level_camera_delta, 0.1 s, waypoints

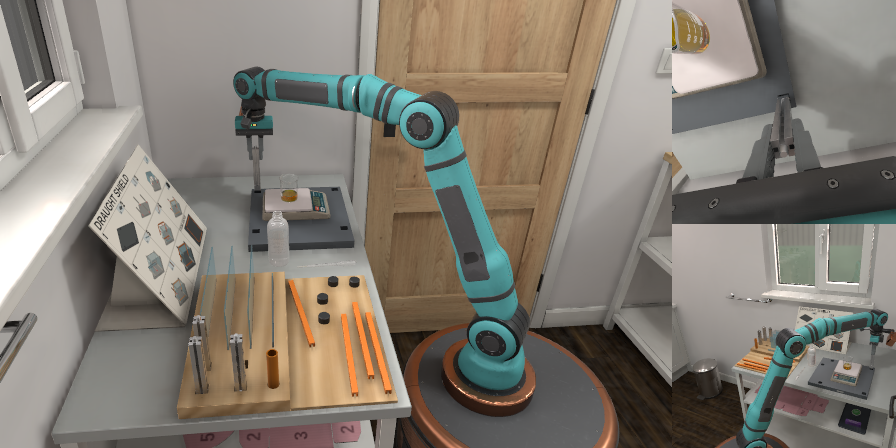R -233 623 1491, 0 100 0, -99 0 -11, 20. Base. Camera 1572, 1 50 87, 100 -2 0

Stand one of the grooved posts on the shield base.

R499506500500501499480 B500500500
